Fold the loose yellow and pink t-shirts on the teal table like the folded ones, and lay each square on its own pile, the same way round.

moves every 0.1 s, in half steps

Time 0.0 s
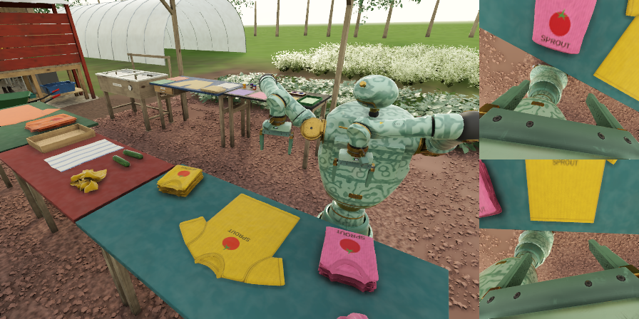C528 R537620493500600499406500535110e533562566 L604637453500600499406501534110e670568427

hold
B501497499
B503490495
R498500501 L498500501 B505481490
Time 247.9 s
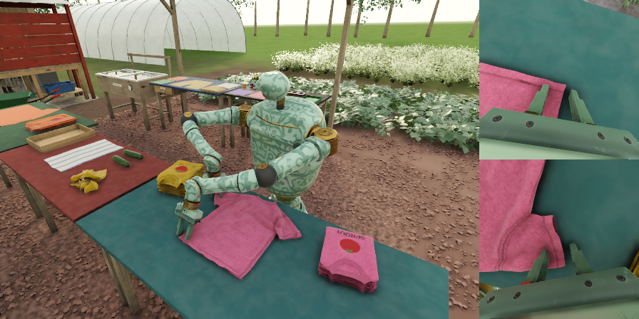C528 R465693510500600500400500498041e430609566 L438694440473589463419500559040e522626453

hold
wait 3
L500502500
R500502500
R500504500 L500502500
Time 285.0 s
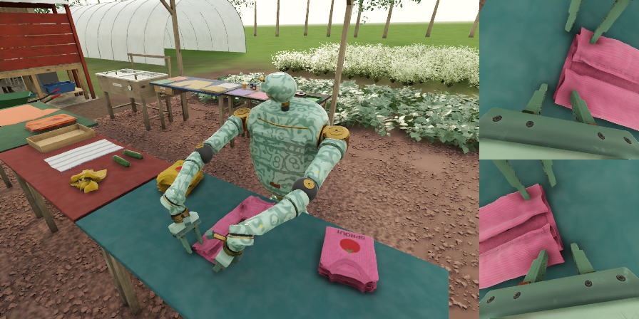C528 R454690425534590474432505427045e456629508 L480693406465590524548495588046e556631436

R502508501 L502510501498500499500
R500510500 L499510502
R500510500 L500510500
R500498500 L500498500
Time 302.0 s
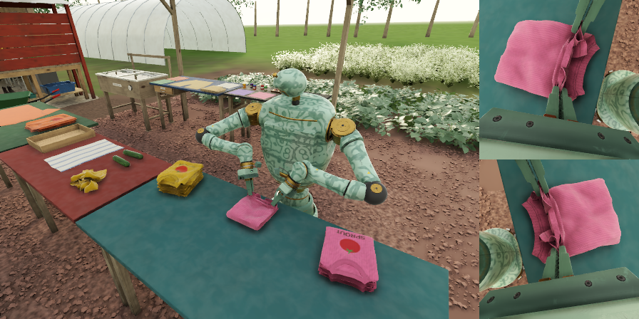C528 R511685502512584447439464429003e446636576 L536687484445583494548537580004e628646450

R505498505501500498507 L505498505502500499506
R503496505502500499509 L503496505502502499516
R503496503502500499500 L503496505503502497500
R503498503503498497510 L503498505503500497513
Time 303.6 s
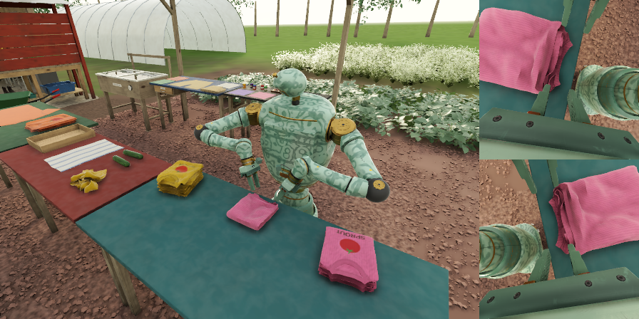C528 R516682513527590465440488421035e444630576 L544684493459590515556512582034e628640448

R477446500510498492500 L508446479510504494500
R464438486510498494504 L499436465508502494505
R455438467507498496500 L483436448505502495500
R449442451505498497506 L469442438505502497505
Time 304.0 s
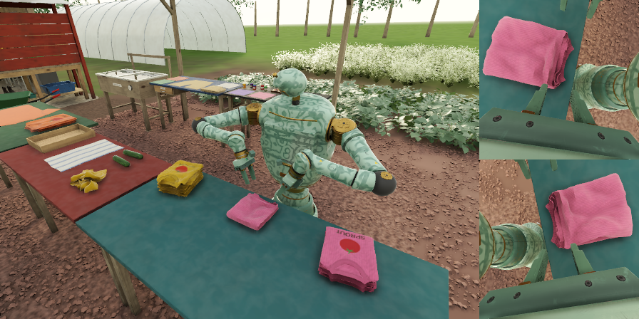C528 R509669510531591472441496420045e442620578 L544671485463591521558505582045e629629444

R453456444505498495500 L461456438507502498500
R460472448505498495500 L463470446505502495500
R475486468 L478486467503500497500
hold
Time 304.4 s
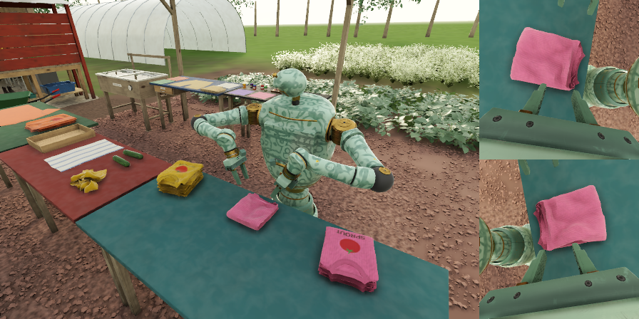C528 R501662500535590475442500419051e442616574 L537665474466591525559499581050e624625442

hold
R501500502500500500500 L501498502
hold
R500500500
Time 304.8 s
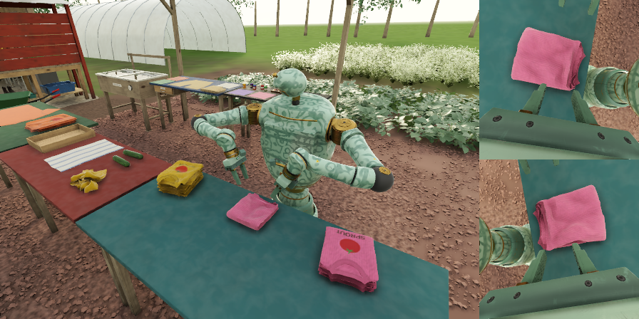C528 R501662500535590475442500419051e442616574 L537664474466591525558500581050e625625442

L500500500
R498500491 L493500494
R491500481502500501503 L483500485502500499503
R484504467504500499500 L473502476503502497500
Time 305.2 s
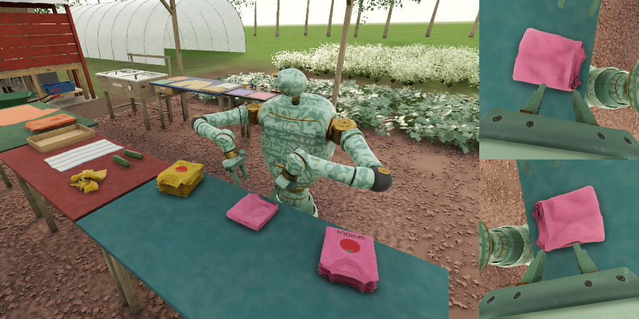C528 R500662498534591476442500419054e442616572 L535665472466591525558499581053e623625442

R480506457504498499500 L465504470
R475512448504498499500 L456510463503500497500
R472516443504500499500 L451516458503500497500
R473522441505500497500 L452520456503502497500
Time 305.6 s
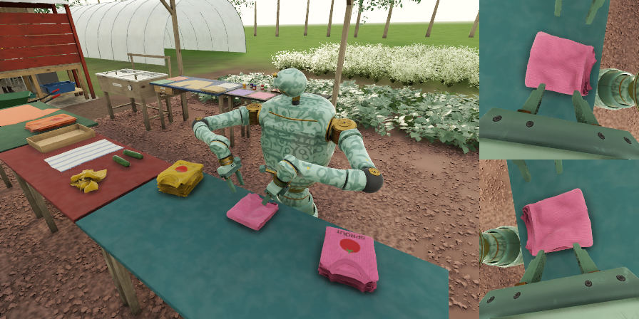C528 R495665487536591480443505418054e445617564 L526667464469591528559495580053e614626442

R475528441505500497500 L454526456503502497503
R475534446505500497500 L455532459505500497500
R476540450505500497500 L458538464505500497500
R482542460504498499500 L467542470503500497500
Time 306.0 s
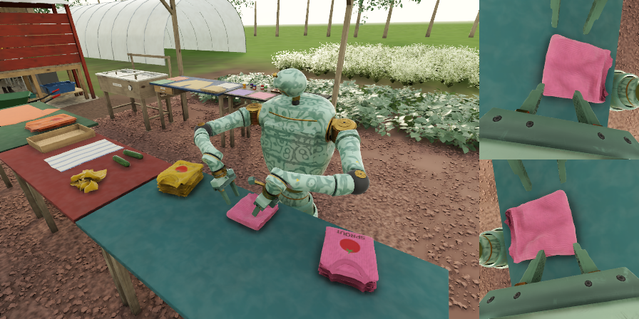C528 R489672474539591484443510418054e450621554 L516674455473591532560490579056e603629444

R487542472 L475542477
R491534481500500500500 L483534485500500500500
R495522488 L490524491500500500500
R497510495500500500500 L497512495
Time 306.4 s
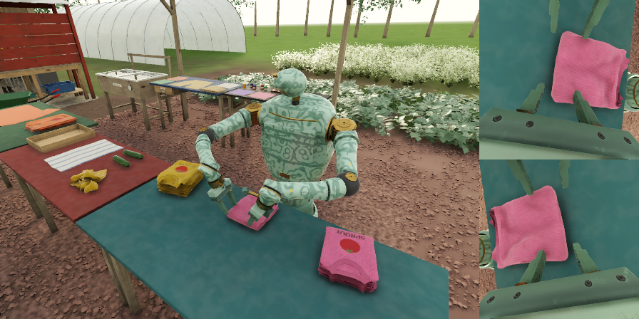C528 R487680469540591486444512418054e454626549 L512681452474591533560488579056e597632446

R501502498 L500504500
hold
hold
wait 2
L500496500
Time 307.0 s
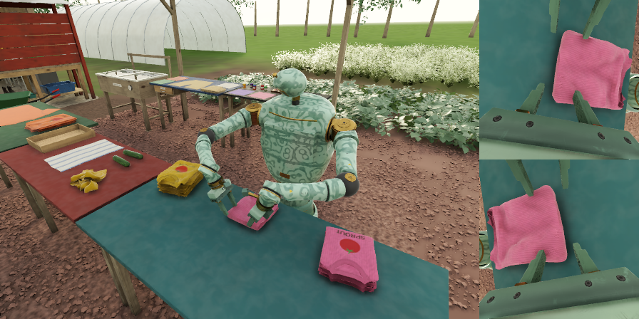C528 R487680469539591486444512418054e454626548 L512682452474591533560488579056e597632446

hold
hold
hold
R500502500 L501502502
R500506500 L501506502
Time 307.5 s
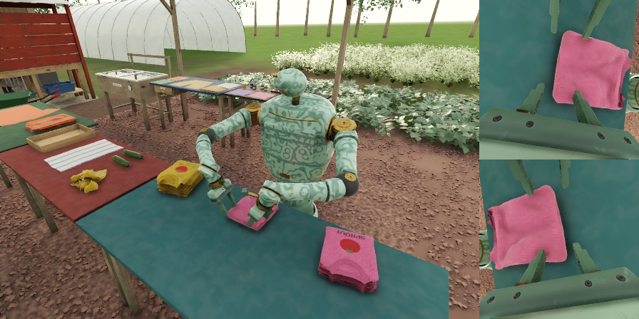C528 R487680469539591486444512418054e454626548 L512682452474591533560488579056e597632446

R499510502 L500510500
R499510502 L500510500
R499510502 L500510500
R502510501 L502510501
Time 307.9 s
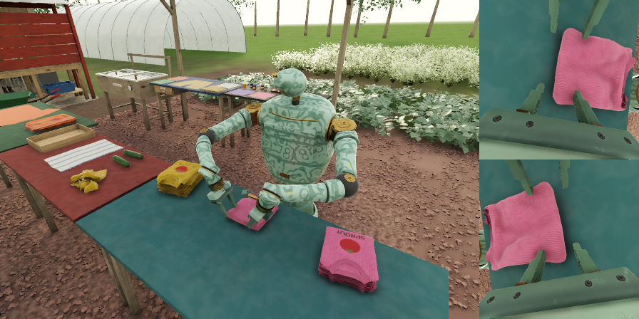C528 R487683469539591486444512418054e454627549 L512684451474591533560488579056e597634447

R502510501 L502510501
R502510501 L502510501
R500510500 L499510502
R499510502e500500500 L499510502
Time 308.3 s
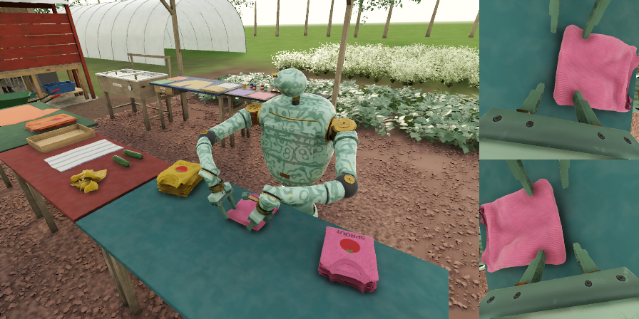C528 R487685469539591486444512418054e455629548 L512687452474591533560488579056e597635447

R499510502 L502510501
R499510502 L502510501
R502510501501502498500 L500510500
R502510501 L499510502
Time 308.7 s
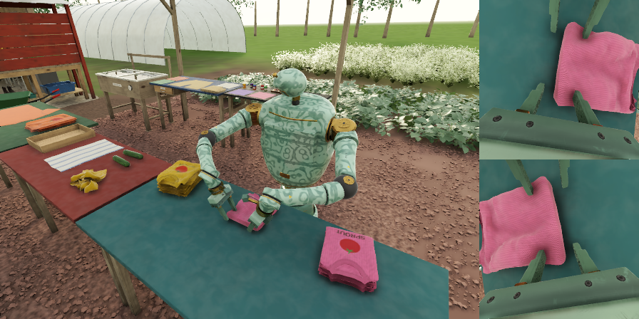C528 R487687469540591486444512418054e455629548 L512689452474591533560488579056e597636448

R500510500500500500500 L499510502
R499508502 L502508501
R501508502 L502508501
R502508501 L500508500
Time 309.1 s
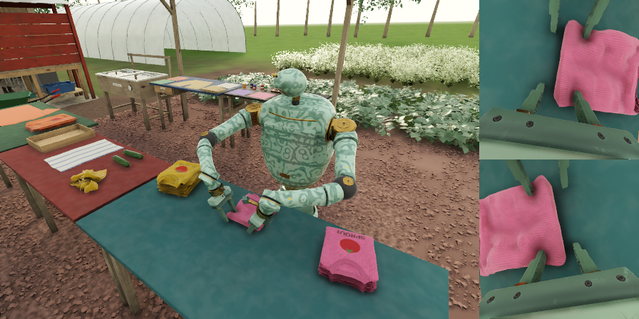C528 R487690469540591486444512418054e455631548 L512692452474591533560488579056e597637448

R500508500 L499506502
R500506500 L500506500
R502506501 L500508500
R501508502 L500508500
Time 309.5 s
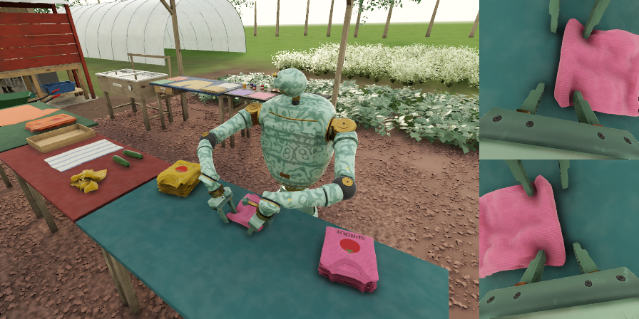C528 R487691469540591486444512418054e456631548 L512693452474591533560488579056e597638449

R500498500 L500498500
R499498502
hold
hold
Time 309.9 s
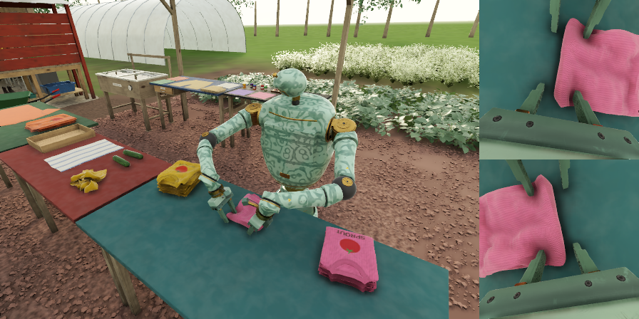C528 R487691469540591486444512418054e456631548 L512693451474591533560488579056e597638449

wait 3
L501500502
R502502501 L501502502
R502504501 L499504502
R501504502 L500506500
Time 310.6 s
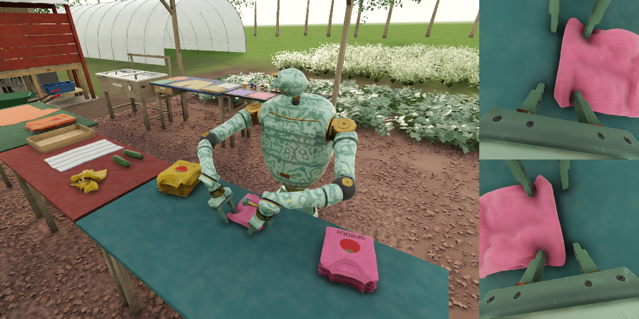C528 R487691469540591486444512418054e456631548 L512694452474591533560488579056e597638449

R501504502 L500506500
hold
L502504501
R502506501 L502506501500500500500
R501506502500500500494 L500506500500500500494
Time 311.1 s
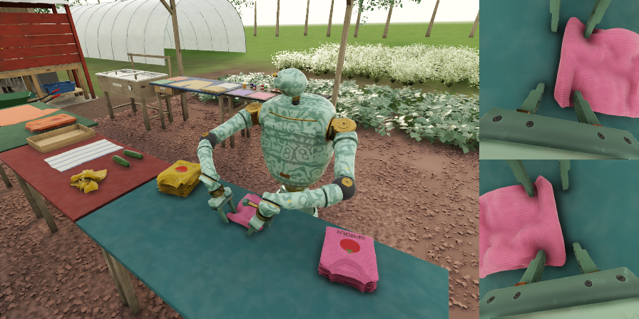C528 R487691469540591486444512418054e456631548 L512694452474590534560488579056e597639449

R503506503 L501506502
R505506505500500500488 L503506505500500500494
R503504505 L505506505
R503504505499500502494 L505506505498500499493
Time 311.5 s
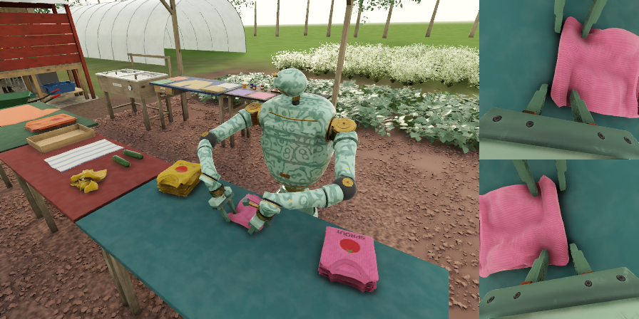C528 R487691470540590486444512418036e455632549 L513694453474590534560488579037e597639449

R505506505 L505506505
R505506505500500500494 L505506505500500500494
R504504507 L505506505
R503506505500500500494 L505508505500500500494
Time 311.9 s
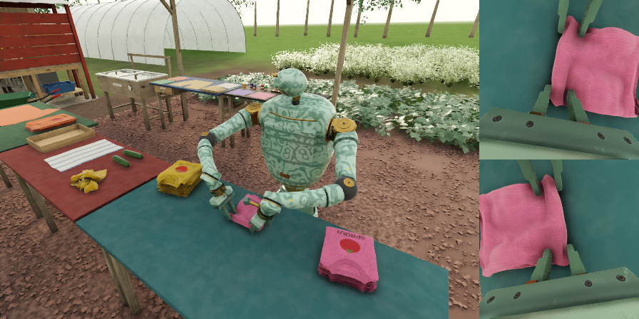C528 R488691471540590486444512418025e455632550 L513694454474590534560488579026e598639449

R505504505 L504506507
R505504505499500502494 L505506505498500499494
R505506505 L505506505
R503506505500500500490 L505508505500500500490
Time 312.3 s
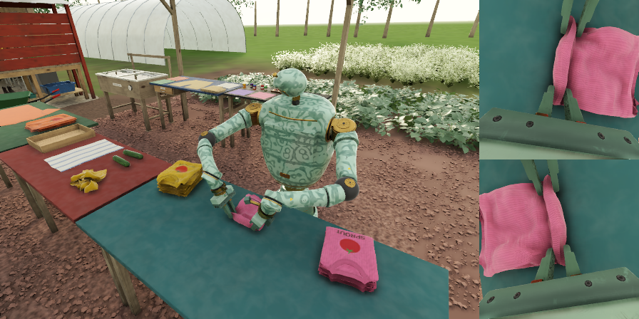C528 R489691472540591485443512418011e454631551 L514694455474590534560488579012e599639449

R504504507500498500491 L506506508501500498490
R505506505500498500495 L506506508499500498494
R505506505500500500494 L505508505498500499494
R504504507 L507508506
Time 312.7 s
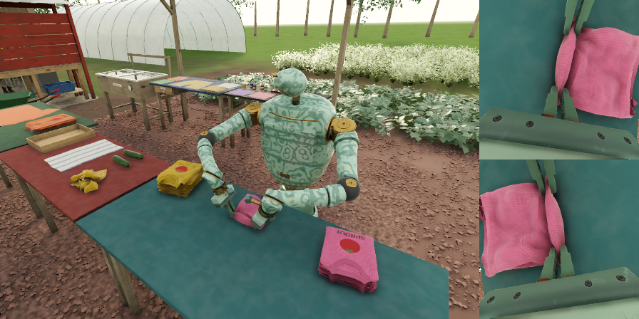C528 R490691473540590485444511418007e454632552 L515693456473590533560489579008e600639448

R504504507 L507506506
L507508506
R503504505 L505508505
hold
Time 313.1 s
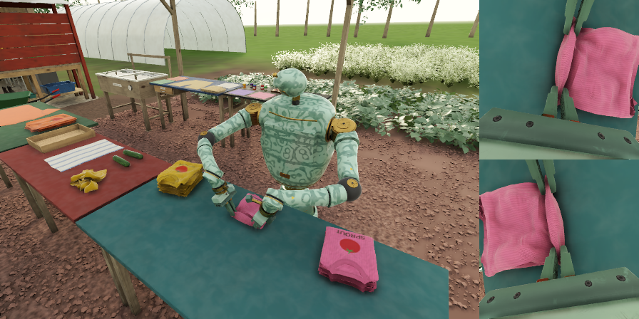C528 R490690474540590485444511418007e453632552 L515693456473590533560489579008e601639448

L503506503
hold
R500506500
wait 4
R501498502 L503500503
R503488505499500502500 L503490503
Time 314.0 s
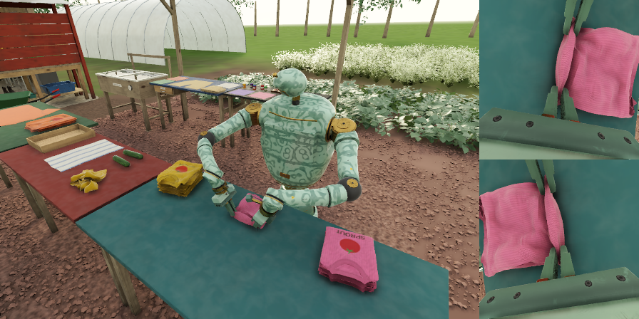C528 R490690474540590485444512418007e453631553 L516693457473590533560489579008e602639448

R503476505497500503500 L505478505498500499500
R505464505497500503500 L505466505496500501500
R505454505497500503500 L506456508495500503500
R505448505497500503500 L506450508
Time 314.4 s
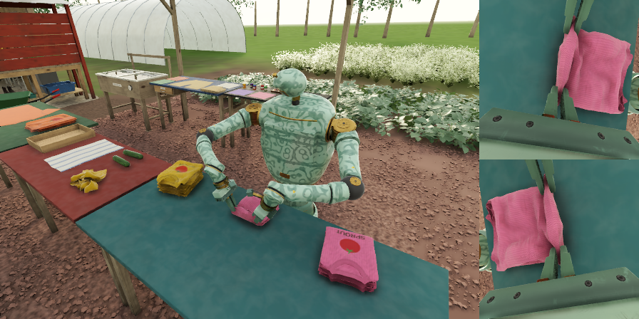C528 R491683475538591483443508418007e451628554 L516686458472591531560491580007e604636446

R505448505498500501500 L504446507498498501500
R505448505496502501500 L504448507498498501500
R505448505 L506448508498500501500
R505448505498500501500 L505448505
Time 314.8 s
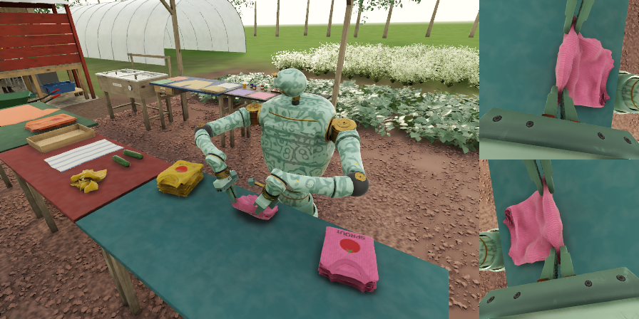C528 R492672476536591481442506418007e449622556 L517675459471591529559494580007e605630444

R503446503498500501500 L503448505498500501500
R501446502 L503448505
R501448502499500502500 L501446502499500502500
R502448499498500501500 L500448500499500502500
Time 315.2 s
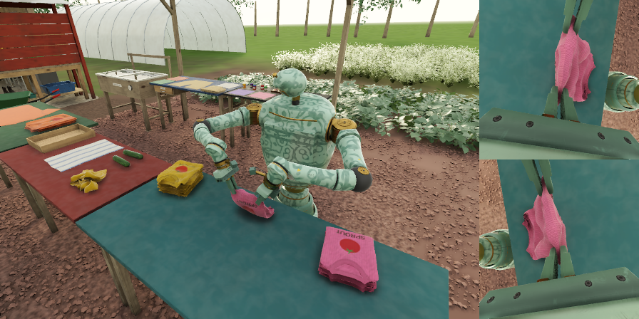C528 R492661477535591479442504418007e448615556 L517664460469591527559496580007e606624443

R499446496498500501500 L499448498498500501500
R497446495498500501500 L497448497498500501500
R497448495 L497448497498500501500
R496448493498502501500 L495448495
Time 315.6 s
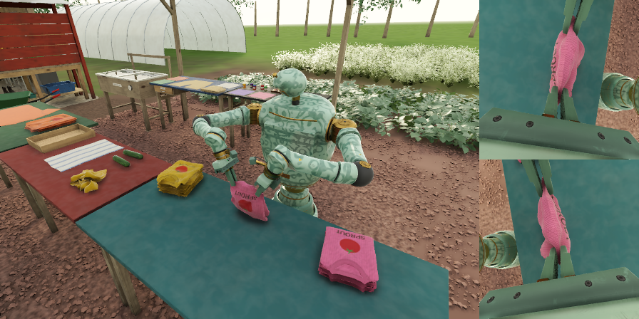C528 R492649476534591478442502418007e448609556 L517652459468591526559498581007e605617442

R496448493 L496448493
R494448492 L496448493499500502500
R494448492 L494448492
R494448490 L494448492
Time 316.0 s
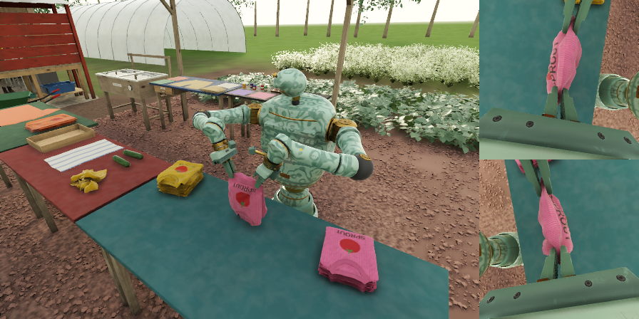C528 R491638474534591477442501419007e449603554 L515641457467591525559499581007e603610442

R494450490 L492450492
R492450490 L492450490
R491450487 L492448490
R491450487 L491450489
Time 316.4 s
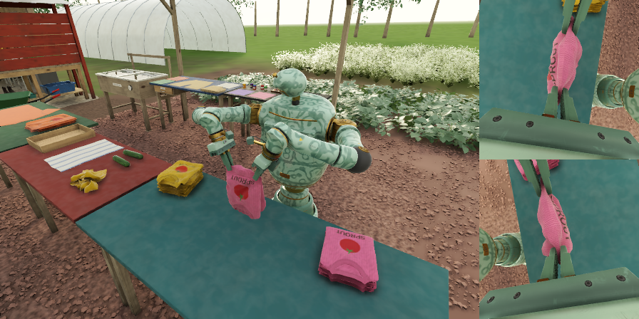C528 R489627471534591477442501419007e451597552 L513630454467591525559499581007e600603443

R491454487 L491456489
R493462488 L492462490
R494472490 L494472492
R495480495 L495480495
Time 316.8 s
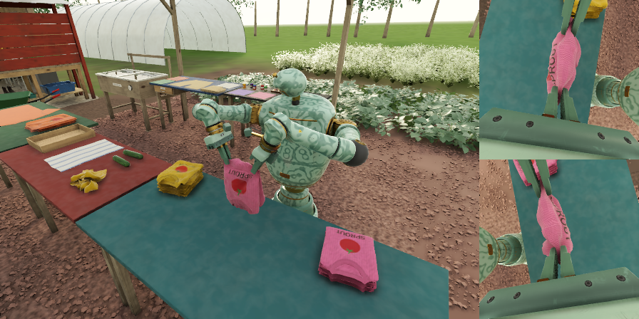C528 R487619469534591477442501419007e454592549 L512622452468591525559499581007e597598444

R499488498
L500496500
hold
hold
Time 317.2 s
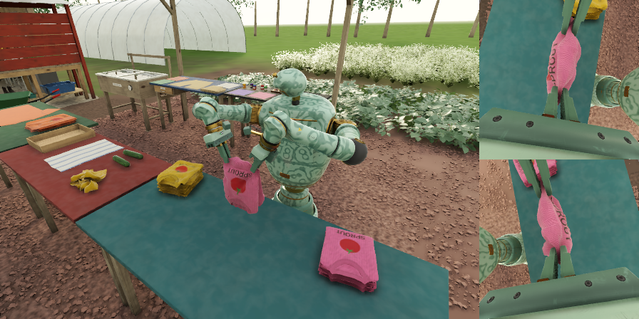C528 R487618468534591477442501419007e454591548 L511621451467591525559499581007e596597444

hold
hold
hold
hold
